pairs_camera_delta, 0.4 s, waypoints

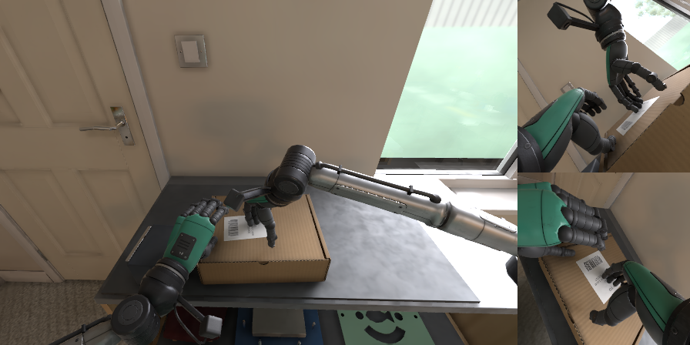R 6 135 511, 7 88 46, -50 -36 78, 67, tips 15 6 124, 21 90 125, 4 87 125, -13 88 122, -27 88 109. L -91 118 500, 21 0 98, -28 96 6, 55, tips 14 -11 122, 21 -80 125, 4 -81 125, -12 -80 122, -28 -82 110. Base. Camera 1302, -1 -84 -55

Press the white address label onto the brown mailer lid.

R: position x=+2 y=+6 z=+3 rotation rx=-1.1 ry=+0.4 rz=-0.6 grip=-2 thumb thumb_x=+0 thumb_y=+0 thumb_z=+0 index index_x=-1 index_y=-6 index_z=+0 middle middle_x=+0 middle_y=+2 middle_z=+0 ring ring_x=+0 ring_y=+0 ring_z=+0 little little_x=-1 little_y=+1 little_z=+0 | L: position x=-14 y=+0 z=-7 rotation rx=+1.0 ry=+2.4 rz=-10.4 grip=-2 thumb thumb_x=+1 thumb_y=-2 thumb_z=+2 index index_x=+0 index_y=-1 index_z=+0 middle middle_x=+0 middle_y=+0 middle_z=+1 little little_x=+0 little_y=+0 little_z=+0 | base forward=+0 left=+0 turn_left=+0.0
